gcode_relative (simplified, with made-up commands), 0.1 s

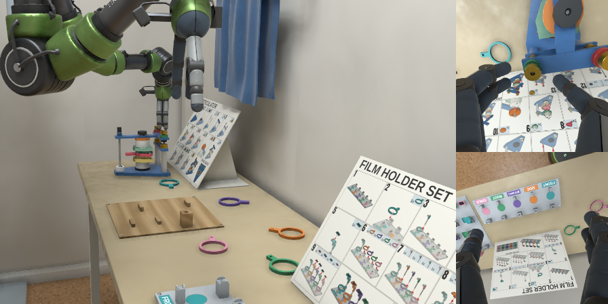R 301 -469 401, 0 1 -100, 14 99 1, 126, tips 0 -75 146, 12 74 147, -12 74 147. L 499 531 189, -1 -3 -100, 29 96 -3, 54, tips 0 37 146, 12 -35 147, -12 -35 147. Base. Camera 87 -1195 481, 35 91 -22, 93 -35 3

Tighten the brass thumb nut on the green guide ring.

T2 G91 G1 X-17.0 Y-13.1 Z5.8 A0.0 B0.0 C0.0 S89.4
